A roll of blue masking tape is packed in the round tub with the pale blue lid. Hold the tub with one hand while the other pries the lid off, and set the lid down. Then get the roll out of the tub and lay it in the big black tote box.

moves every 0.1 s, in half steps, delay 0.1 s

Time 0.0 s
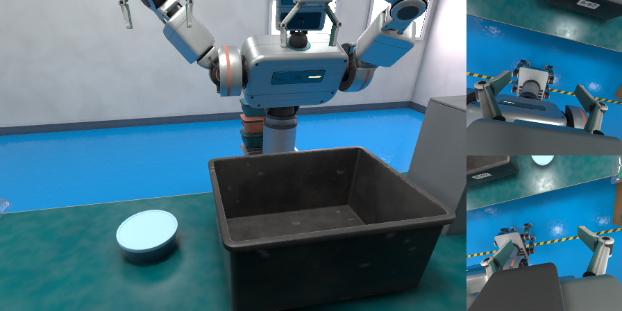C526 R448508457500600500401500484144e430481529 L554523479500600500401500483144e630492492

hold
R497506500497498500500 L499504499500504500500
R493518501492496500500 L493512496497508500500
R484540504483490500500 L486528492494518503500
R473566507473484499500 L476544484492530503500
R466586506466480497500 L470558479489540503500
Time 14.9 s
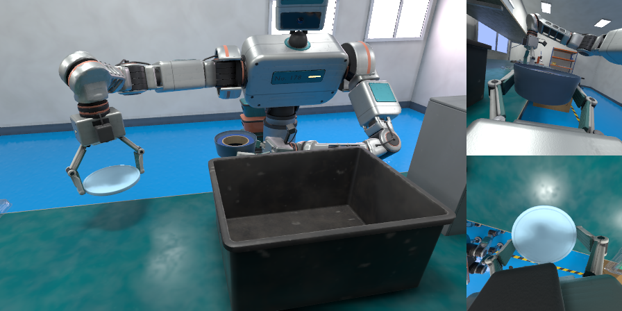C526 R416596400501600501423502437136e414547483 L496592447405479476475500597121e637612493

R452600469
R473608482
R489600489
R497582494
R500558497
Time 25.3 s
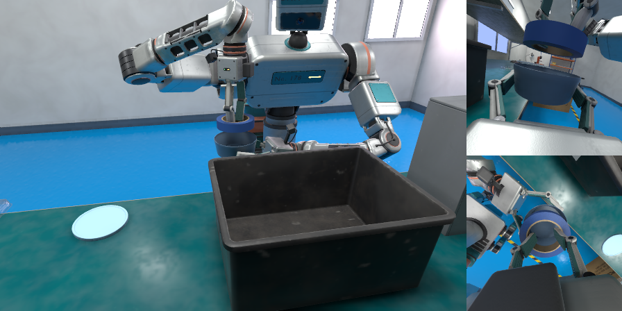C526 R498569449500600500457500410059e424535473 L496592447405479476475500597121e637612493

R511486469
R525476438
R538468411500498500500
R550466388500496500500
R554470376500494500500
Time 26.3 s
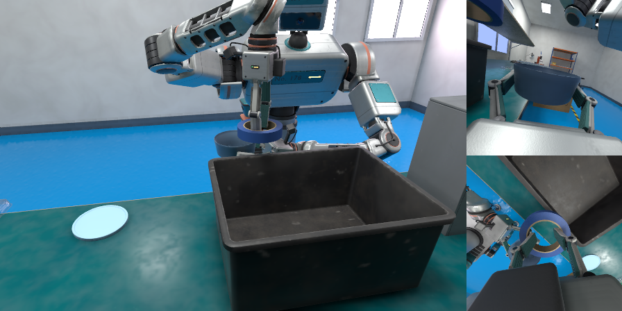C526 R516562408500600502465502406059e453523457 L496592447405479476475500597121e637612493

R555506371496488499500
R550522385496488499500
R542544401497490500500
R531574424497492500500
R520598443
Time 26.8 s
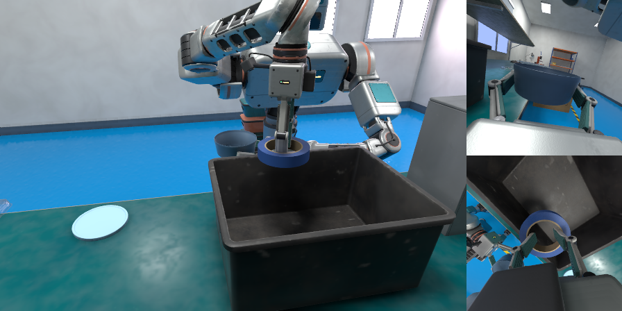C526 R525568386500600502472502404059e478524451 L496592447405479476475500597121e637612493

R511622463
R506636477497498500500
R504644484
R503644489
R501632490
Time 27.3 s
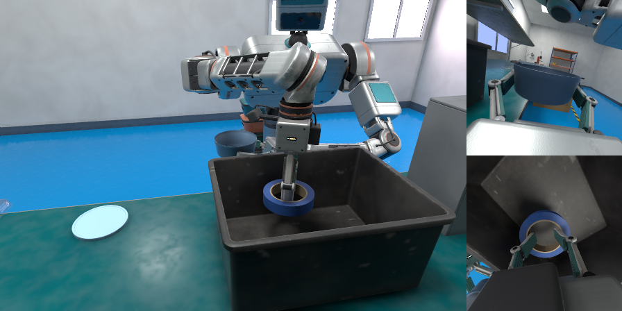C526 R527595380500600501473501404059e478541447 L496592447405479476475500597121e637612493

R501618493
R501592496
R501568499
R501542499
R500524500
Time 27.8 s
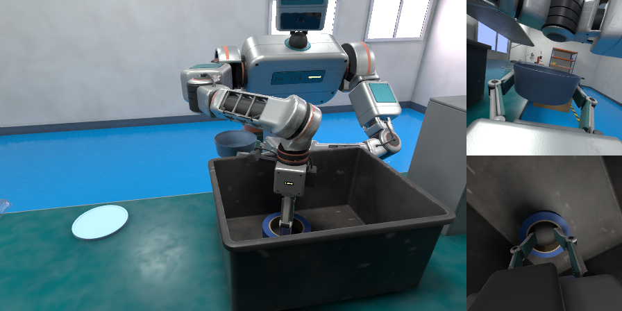C526 R527614379500600500473500404059e477552447 L496592447405479476475500597121e637612493

R500512500
hold
R500502500500500500497
R500502500500500500509
R500502500500500500490
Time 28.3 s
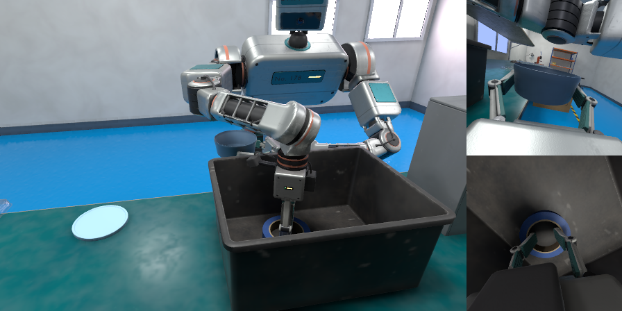C526 R527615379500600500473500404057e477552447 L496592448405479476475500597121e637612493

R500502500500500500490
R500502500500500500490
R500500500500500500490
R500498500500500500475
hold
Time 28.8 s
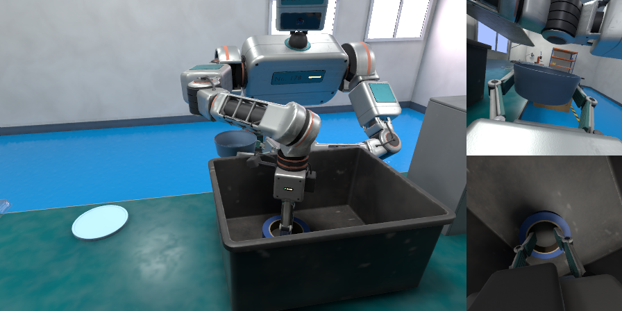C526 R527616379500600500473500404045e477553447 L496592447405479476475500597121e637612493

hold
hold
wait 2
R499484501
R499464504
R499426510
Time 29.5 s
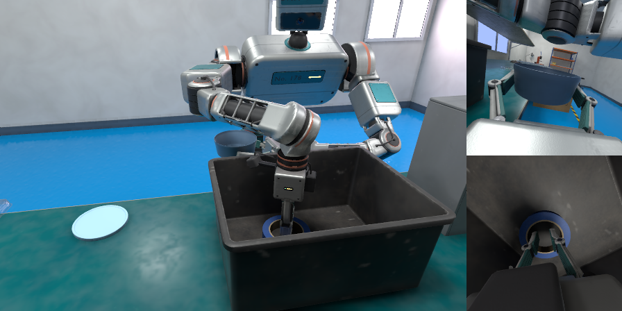C526 R527615379500600501473501404028e477551447 L496592447405479476475500597121e637612493

R497396517
R497372520
R496362521500500500500
R496360524
R493362527
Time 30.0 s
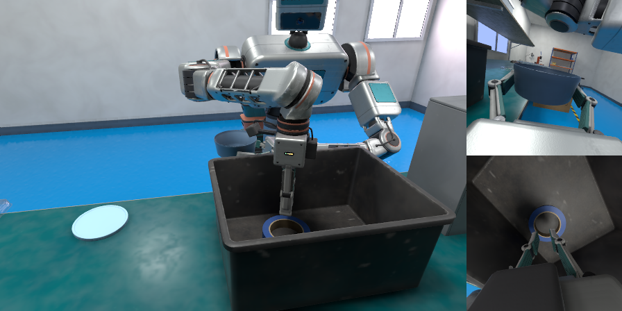C526 R527592383500600500473500404028e475537448 L496592447405479476475500597121e637612493

R489376540
R482396552500502500500
R472428574
R459454592501504501540
R450480612503504500540
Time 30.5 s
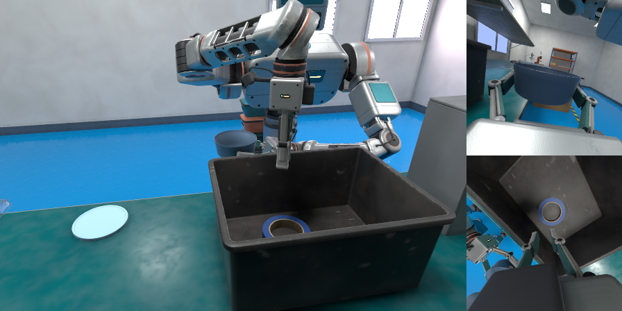C526 R523570393500600499473499404028e465525453 L496592447405479476475500597121e637612493

R443496624503506500540
R439506631503506500540
R438510633503506500540
R439512634503506500540
R439512634503506500540
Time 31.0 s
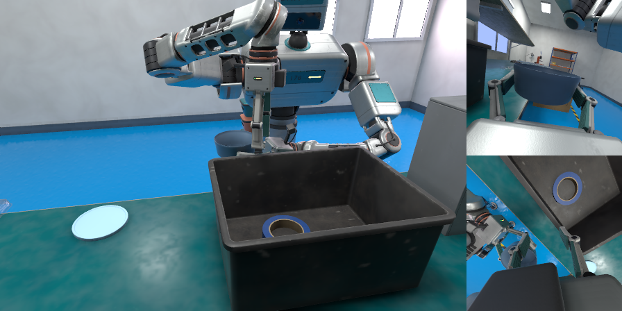C526 R512569418500600499469499405096e441529462 L496592447405479476475500597121e637612493

R442516631503506500536
R445520626
R455534605503504500500
R463548582
R477560551
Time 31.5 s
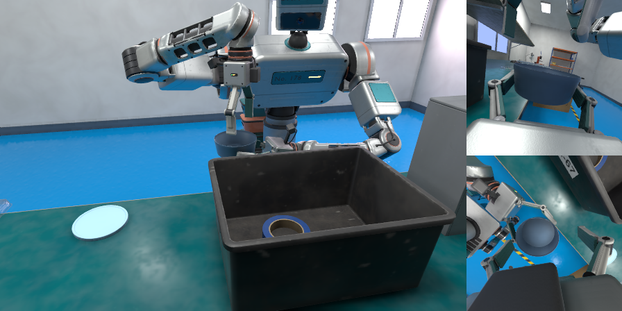C526 R500573443500600499466499406144e424535473 L496592448405479476475500597121e637612493

R487562527
R496554510
R499542501
R500526500
R500514500
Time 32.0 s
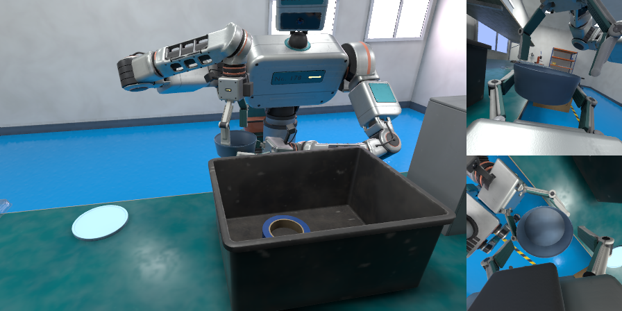C526 R498584448500600500465500406144e421542475 L496592447405479476475500597121e637612493

R500506500
hold
hold
R500500500500500500480
hold
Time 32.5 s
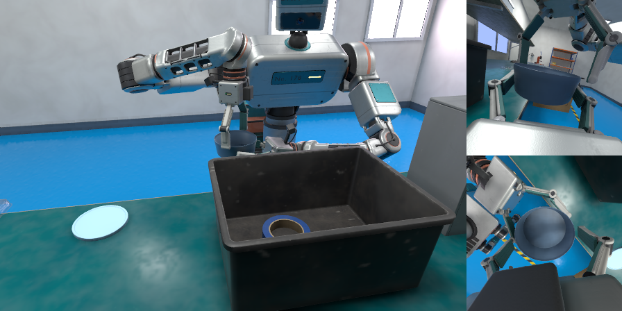C526 R498585448500600500465500406144e421542475 L496592447405479476475500597121e637612493

hold
hold
hold
hold
R501502501501500501495
hold
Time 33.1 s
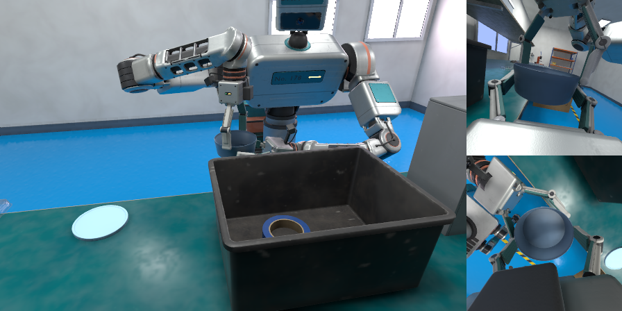C526 R498585448500600499465500406128e421542475 L496592448405479476475500597121e637612493

hold
hold
L499498499500500500522
hold
hold
hold
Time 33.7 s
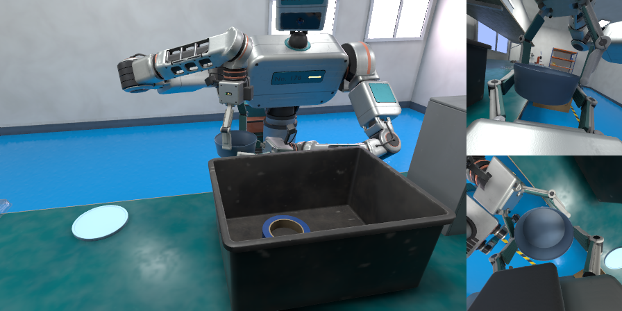C526 R498585448500600500465500406128e421542474 L496592447405479476475500597136e637612493

hold
R500498500
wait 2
L507500501
L517502506
R500498500 L538504510
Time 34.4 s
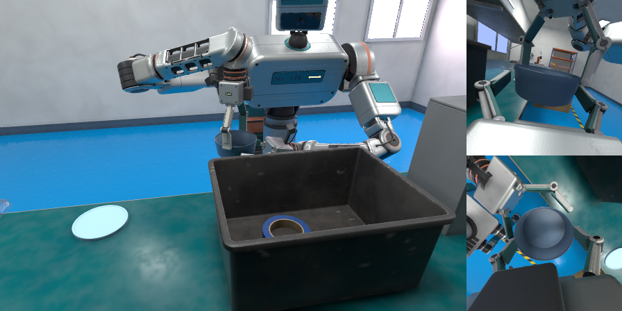C526 R498585448500600500465500406128e421542474 L497592448405479476475500597144e638612493

R500492500 L562506517
R496484499 L583508521
R489476494 L596510526500500500500
R467480482 L592510524
R439492465 L579508520
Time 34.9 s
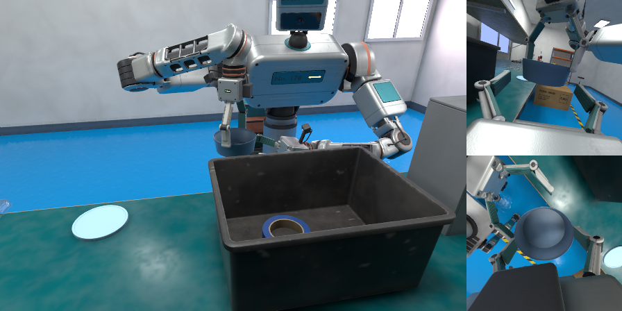C526 R496582447500600500465500406128e420540475 L513593452405479475475500597144e654613498

R411508450 L555506516
R391518439 L531504509
R380524433
R376526429
R374528428
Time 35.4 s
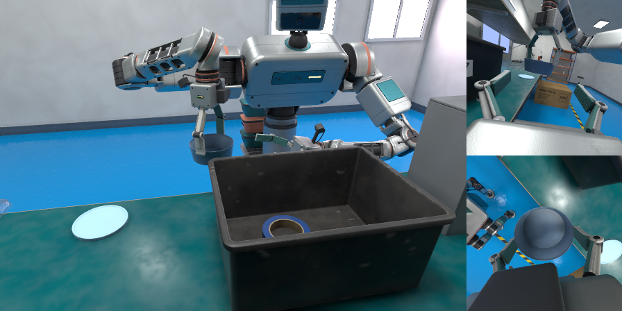C526 R475585435501600501465501406128e412543486 L520594454405479475475500597144e661613501

R378528426 L500500500
R387530421
R401532415
R419534402
R441538392
